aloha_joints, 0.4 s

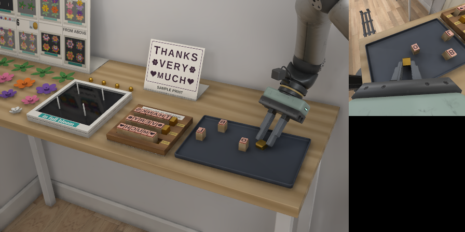R joints 18 49 -35 107 65 80 18, 452 -201 21, 23 66 -71, 94 -33 0, 21. Torso joints 471. Base. Camera 205 720 705, 40 -74 -55, -89 -45 -4
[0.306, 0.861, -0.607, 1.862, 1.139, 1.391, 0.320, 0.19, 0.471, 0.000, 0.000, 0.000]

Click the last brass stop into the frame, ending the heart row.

[0.290, 0.793, -0.629, 1.864, 1.093, 1.421, 0.369, 0.00, 0.471, 0.000, 0.000, 0.000]
